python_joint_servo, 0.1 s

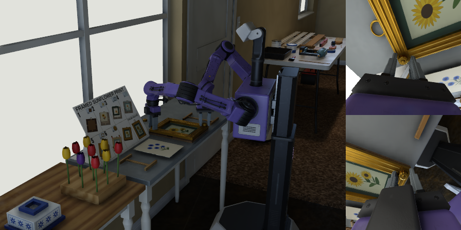R joints 135 12 65 120 106 72 -45, 315 20 45, 0 0 -100, -92 -40 0, 34. L joints 119 29 57 83 91 91 -114, 567 159 45, 0 0 -100, -76 65 0, 34. Torso joints 571. Base. Camera -247 2170 881, 31 -89 -34, -94 -33 0
right.servo_j([2.353, 0.207, 1.140, 2.098, 1.852, 1.248, -0.778])
right.gripper.move(0.034)
left.servo_j([2.069, 0.505, 0.989, 1.451, 1.580, 1.592, -1.994])
left.gripper.move(0.034)
torso.move(0.571)
base.move(0.000, 0.000, 0.000)

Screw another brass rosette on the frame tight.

right.servo_j([2.317, 0.224, 1.166, 2.099, 1.803, 1.283, -1.324])
left.servo_j([2.083, 0.500, 0.969, 1.452, 1.604, 1.578, -1.437])
